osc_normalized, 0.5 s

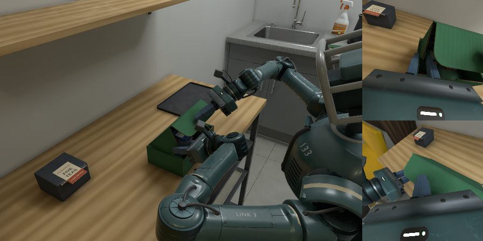R 455 -21 1071, 58 62 -52, 73 -69 -1, 0. L 479 72 998, 90 -9 -43, -10 -100 1, 21. Base. Camera 160 676 1558, 38 -74 -55, -89 -46 0

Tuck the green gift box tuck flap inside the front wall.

[-0.001, 0.000, -0.003, 0.000, 0.000, 0.000, 0.92, -0.043, 0.216, 0.096, -0.130, 0.503, -0.216, 0.50, 0.000, 0.000, 0.000]
